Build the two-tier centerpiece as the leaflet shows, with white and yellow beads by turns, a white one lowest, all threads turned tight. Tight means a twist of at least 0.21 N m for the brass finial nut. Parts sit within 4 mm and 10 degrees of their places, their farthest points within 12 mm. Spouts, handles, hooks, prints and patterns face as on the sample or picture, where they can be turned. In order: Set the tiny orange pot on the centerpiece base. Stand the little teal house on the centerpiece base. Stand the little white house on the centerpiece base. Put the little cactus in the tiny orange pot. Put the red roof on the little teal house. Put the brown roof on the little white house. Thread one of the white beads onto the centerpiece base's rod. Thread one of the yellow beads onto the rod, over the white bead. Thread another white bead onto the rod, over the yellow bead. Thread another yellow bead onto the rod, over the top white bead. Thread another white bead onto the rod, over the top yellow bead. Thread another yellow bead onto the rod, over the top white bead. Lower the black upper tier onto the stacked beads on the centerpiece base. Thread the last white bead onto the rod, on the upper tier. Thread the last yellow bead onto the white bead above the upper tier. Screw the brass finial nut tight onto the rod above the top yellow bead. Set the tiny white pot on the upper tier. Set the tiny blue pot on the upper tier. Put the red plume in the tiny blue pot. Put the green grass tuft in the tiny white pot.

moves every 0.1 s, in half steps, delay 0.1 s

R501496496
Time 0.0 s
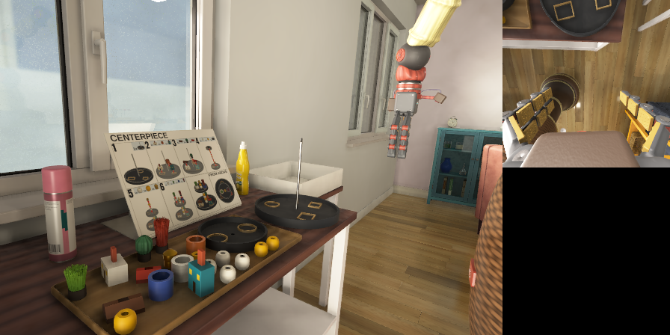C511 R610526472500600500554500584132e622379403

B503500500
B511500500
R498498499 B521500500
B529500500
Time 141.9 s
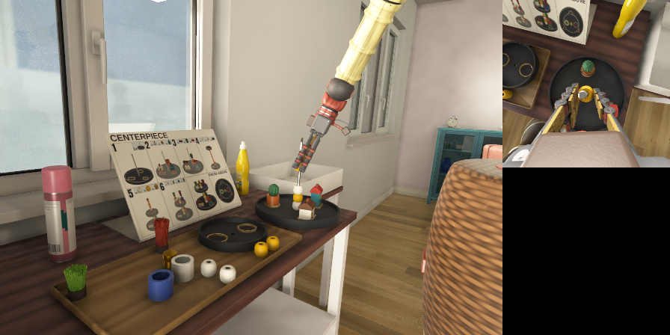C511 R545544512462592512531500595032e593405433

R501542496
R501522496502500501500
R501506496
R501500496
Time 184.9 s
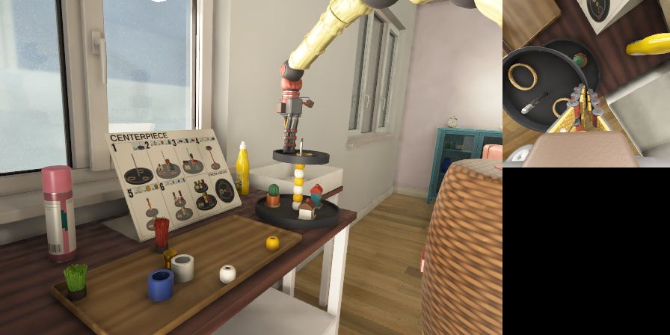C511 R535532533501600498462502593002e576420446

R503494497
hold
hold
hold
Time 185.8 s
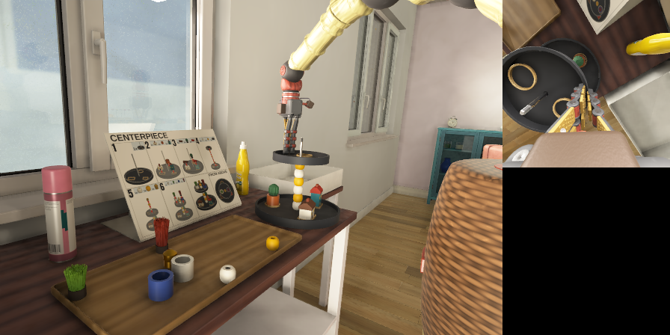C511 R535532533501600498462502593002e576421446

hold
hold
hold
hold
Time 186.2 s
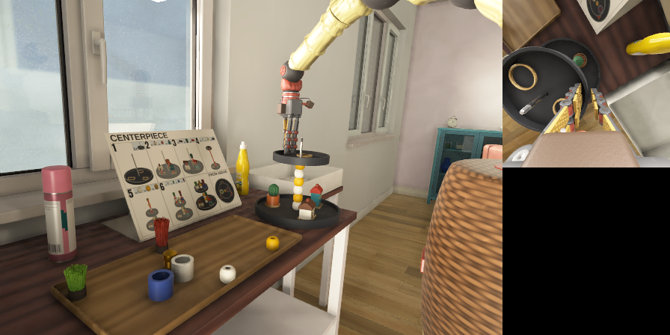C511 R535532534501600498462502593020e576421446

hold
R501476496
R500452494500500500523
R495430486
R489428472500502500500
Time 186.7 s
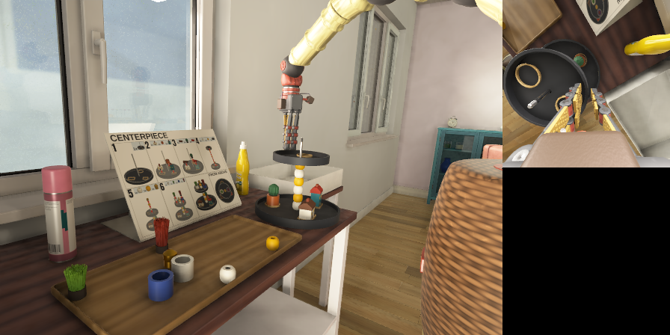C511 R535528534501600498462502593020e576418445

R471444445500504500500
R458470418500506500500
R447496403500506500500
R446508401500506500500
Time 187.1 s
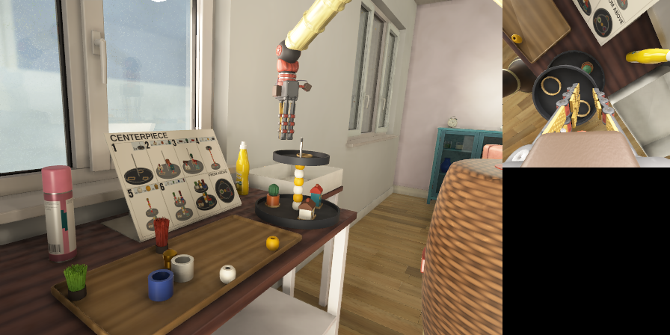C511 R528518521501600499465502594033e575408437

R448520401498506499500
R450524402498508499500
R452528402500508500500
R452528402500506500500
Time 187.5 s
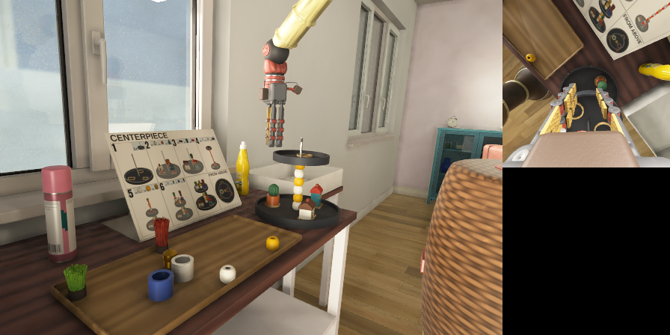C511 R516523500501600499470502595043e569401427

R455526399499506502500
R457526397499506502500
R461526397500506500500
R463528397500506500500
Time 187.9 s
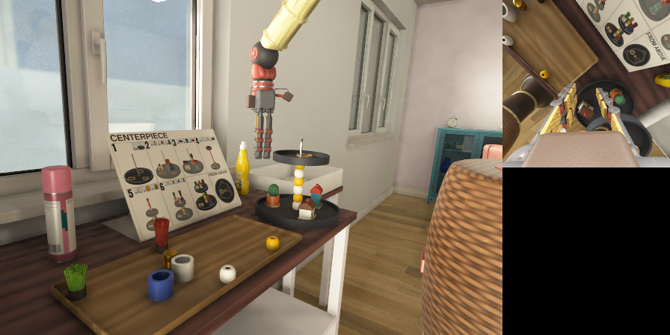C511 R506529480501600499474501597043e564398418

R468528396499506502500
R472528395499506502500
R477528394498506499500
R479526393498508499500
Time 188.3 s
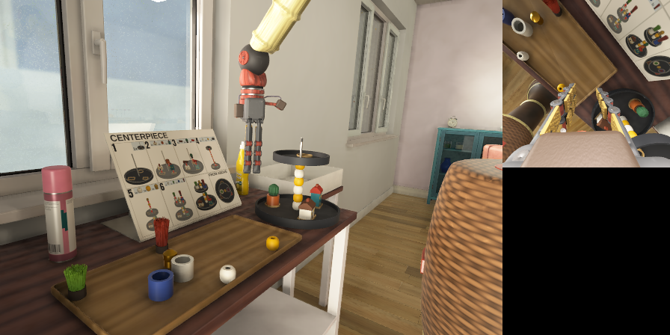C511 R499536458501600500479500598043e559396408

R481528392
R485528393499506502500
R489528394499506502500
R491526394499508502500
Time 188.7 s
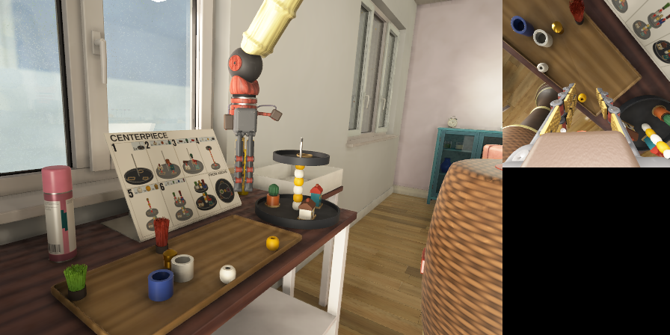C511 R495543435501600500484500599043e554395398

R491530394498506499500
R493534395498506499500
R494542399499506502500
R494550405499506502500
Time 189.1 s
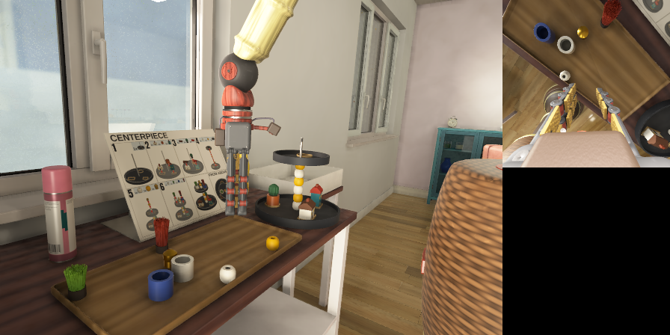C511 R492549415501600500488500599043e549396388

R496566420
R496578439498504501500
R499572467
R501552488
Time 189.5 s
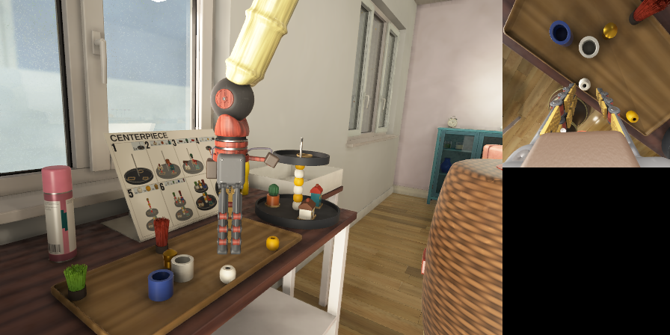C511 R490565396501600500492500600043e541403381

R501524502
hold
Re485504502
hold
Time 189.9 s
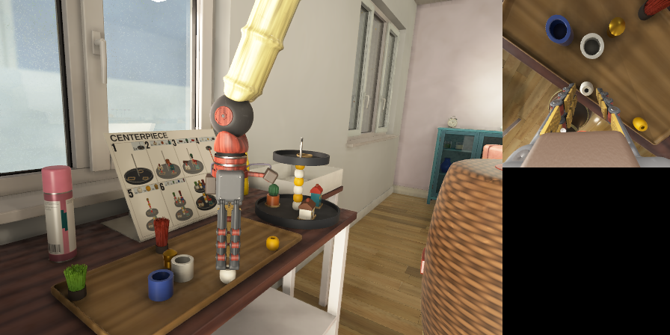C511 R490570396500600500492500600043e538408381

hold
R499512502
R501526502
R503532503
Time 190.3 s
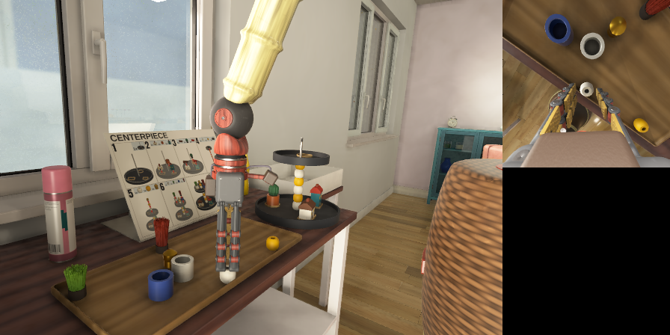C511 R490571396500600500492500600043e537409382

R501528502
R502514501
hold
R502496501
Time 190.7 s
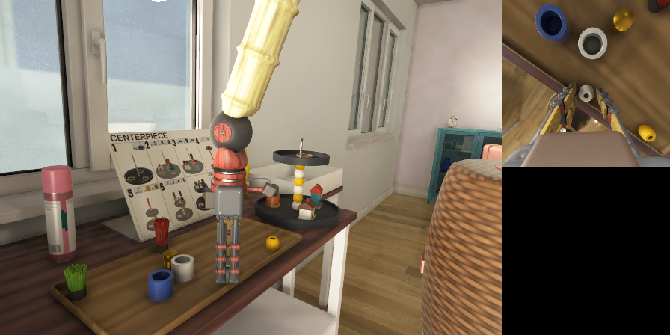C511 R490578396500600499492501600043e534414383

R504496501500500500486
hold
R502496501
hold
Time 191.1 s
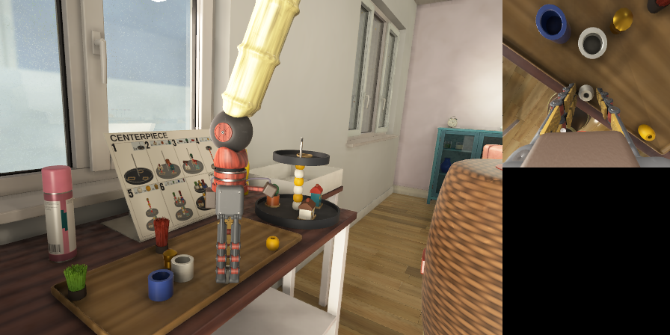C511 R490578396500600500492500600043e534414383

hold
hold
hold
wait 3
R503498505
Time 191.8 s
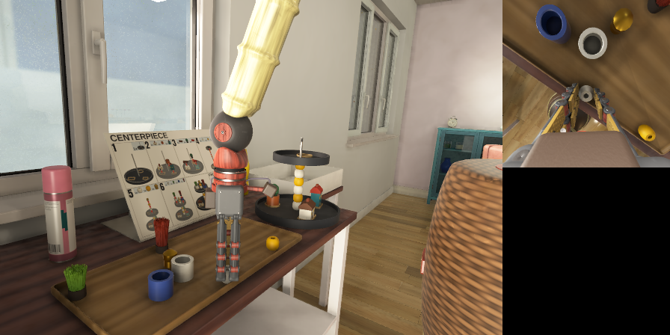C511 R490578396500600500492500600031e534414383

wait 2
R504498501
hold
R504496501
R504480501
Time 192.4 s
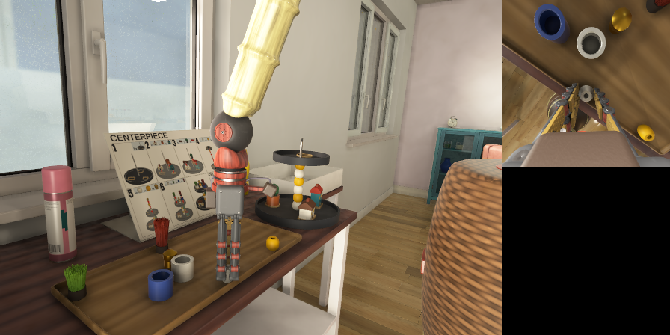C511 R490578397500600500492500600031e534414383

R502458501
R506430510
R513410522
R520404543
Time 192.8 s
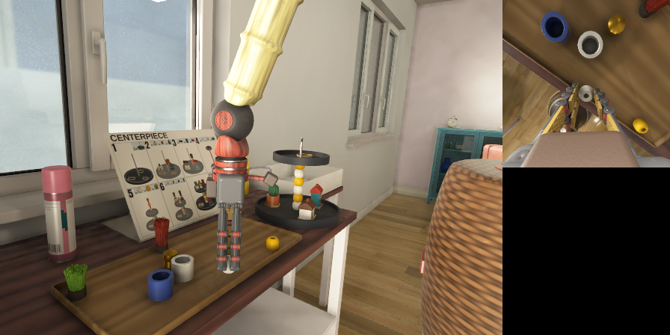C511 R491570397500600500492500600031e538408382

R527410561
R533420577
R537428586
R540436591
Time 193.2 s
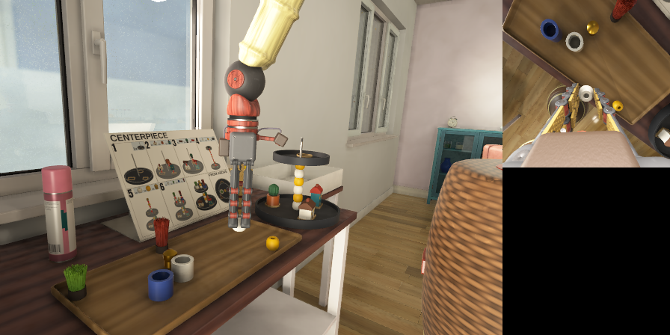C511 R496552409499600500492500600031e550395386

R542440592
R541442594
R541442594
R541442596
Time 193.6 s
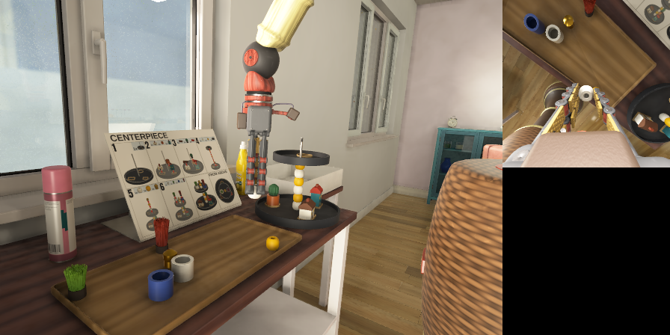C511 R503541426500600499492501600031e560388393

R541442596
R543444594
R541444594
R541444594
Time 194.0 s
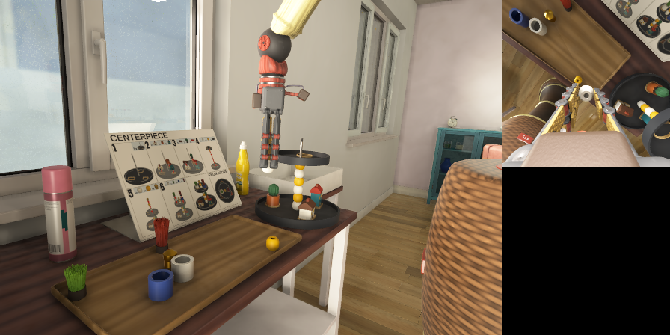C511 R512527448500600499492501600031e569384399

R541442596
R541442594
R539442593
R540444591
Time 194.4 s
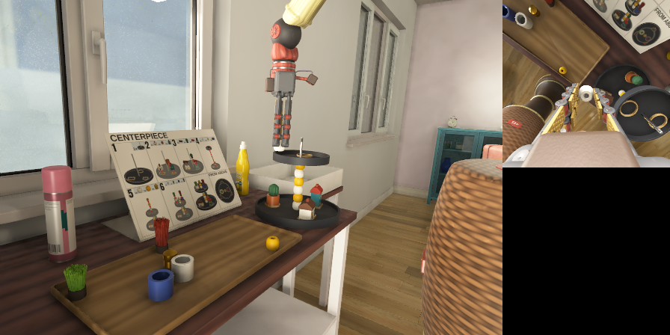C511 R521516468500600499492501600031e576382405

R540444591
R542444592
R542446592
R541452594
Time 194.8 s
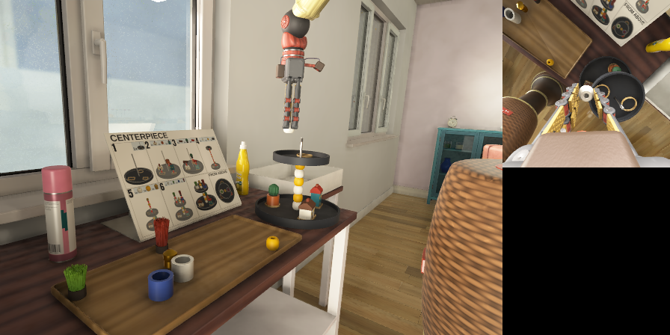C511 R529506486500600499492501600031e581383412

R541464596
R536490582
R529520564
R515538535
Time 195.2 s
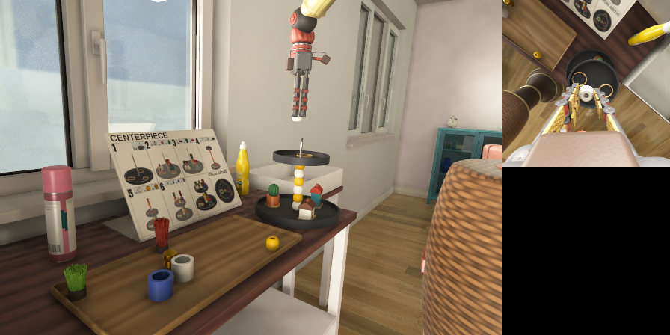C511 R538498508500600499492501600031e583388422

R506544510
R501530496
hold
hold
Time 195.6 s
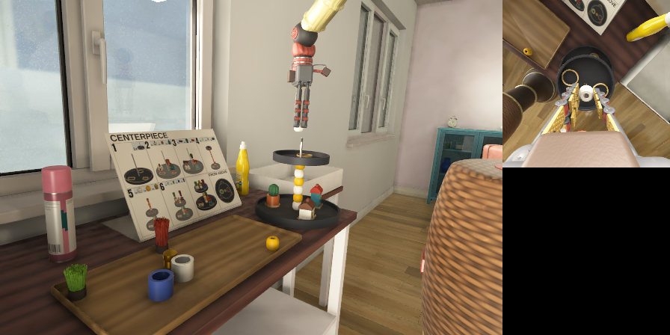C511 R541507513501600499492501600031e583393427

hold
hold
hold
R499496496
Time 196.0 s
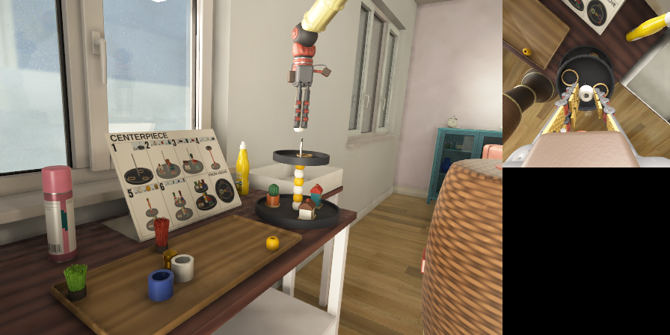C511 R541506513500600500492501600031e583393427

R498496493
hold
hold
hold
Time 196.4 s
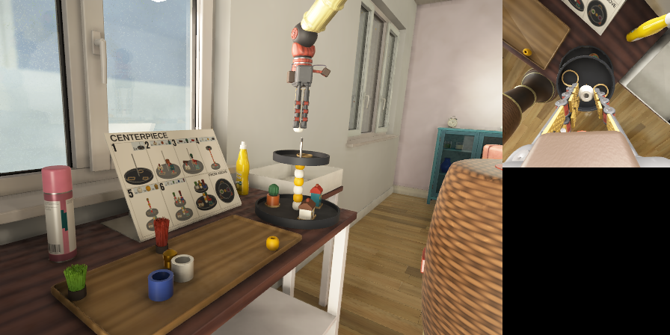C511 R540506513500600500492500600031e583392427

R510506494
R519514493
R520518493
R514518495502500501500
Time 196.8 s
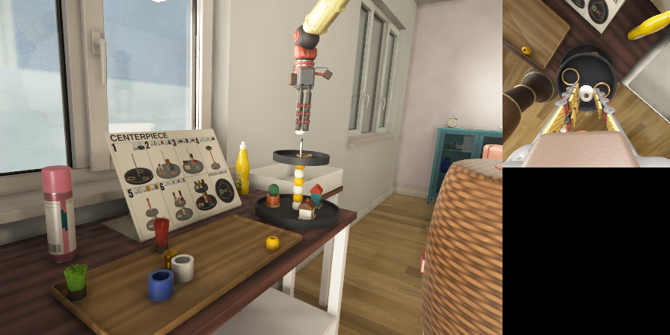C511 R542509512500600500492501600031e583392427

R507520496
R503522497
R501532498
R501548496
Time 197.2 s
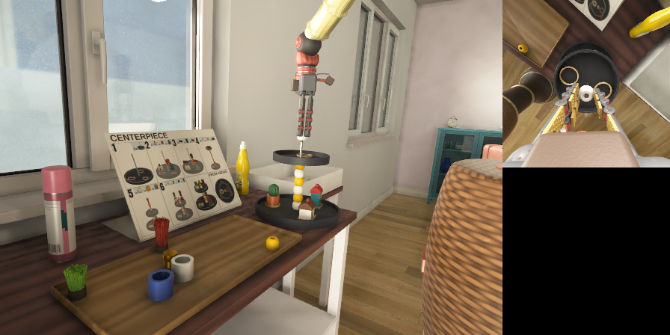C511 R544514512500600500492500600031e583394428

R501558496
R501556496
R501542496
R501526496
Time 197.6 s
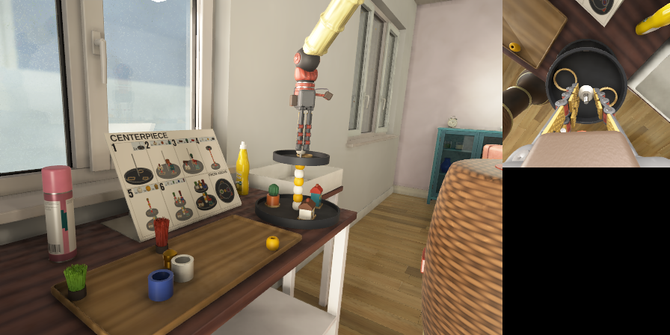C511 R544525512500600500492500600031e582399431

R501510496
hold
hold
R501496496500500500512
hold
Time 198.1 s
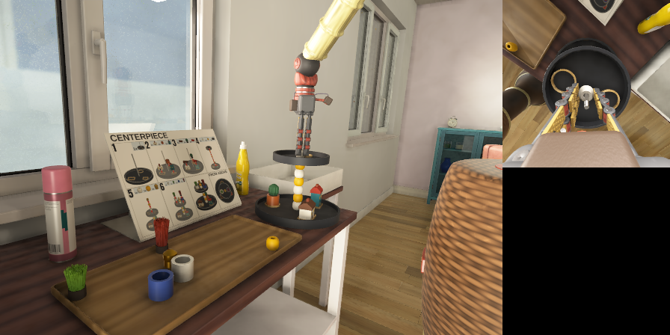C511 R544529512500600500492500600031e581401433

R501496498
hold
hold
hold
hold
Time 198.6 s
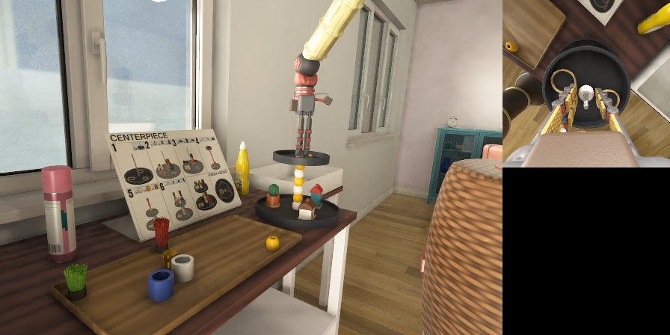C511 R544529512500600500492500600043e581401433

hold
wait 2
R501478496
R501454496
R501426498
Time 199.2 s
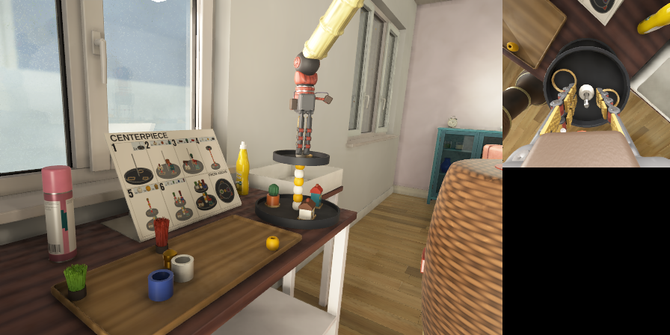C511 R544527512500600500492500600043e581400432

R501410496
R498412491500502500500
R495428480500506500500
R485464455498514499500
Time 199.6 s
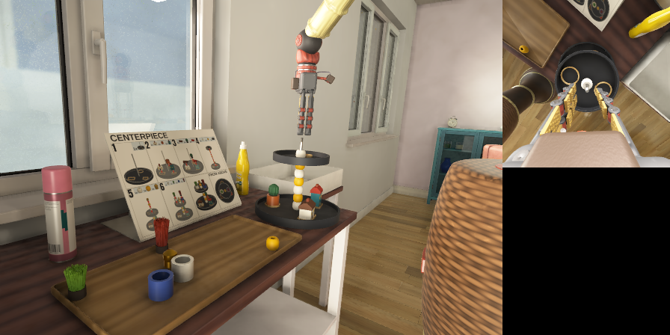C511 R544512511500600501492499600043e584393427

R477494432500522500500
R471526414500528500500
R471542407500530500500
R471552407498530499500
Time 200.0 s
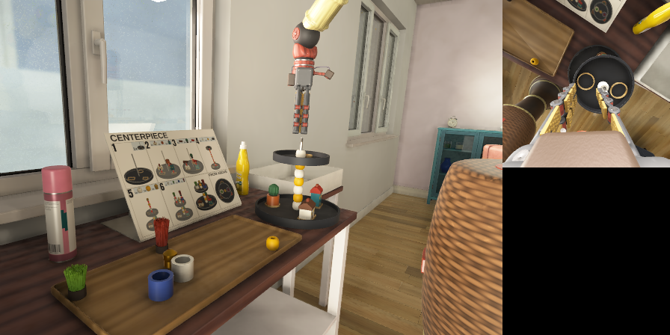C511 R538511497500600501510499599043e583387419

R472556412498530499500
R472556412500530500500
R472556412499530502500
R472556410499530502500
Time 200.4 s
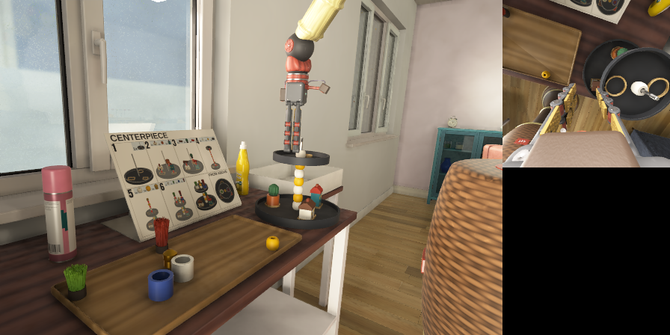C511 R531524478501600501532499595043e578386413

R474558410498530499500
R472556412500528500500
R471556414499528502500
R473560414499528502500
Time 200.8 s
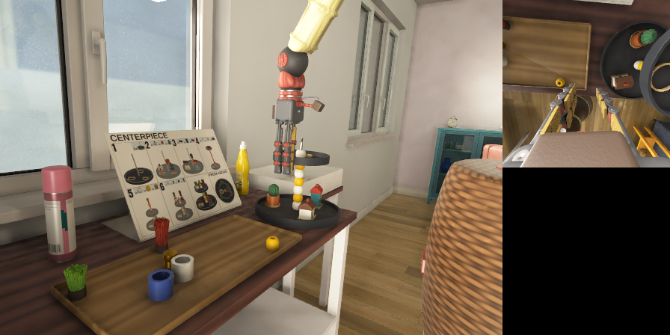C511 R525537460501600501551499586043e572388408

R474564419499528502500
R478570422498526499500
R479574430498524501500
R484584444499520502500
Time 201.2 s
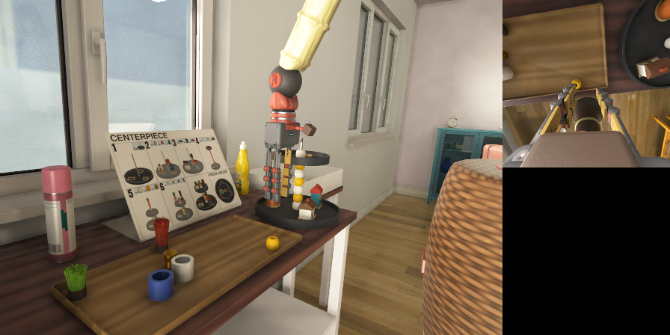C511 R519552443501600500568499574043e564394405

R488586460499514502500
R494572476499508502500
R500550492
R502524501
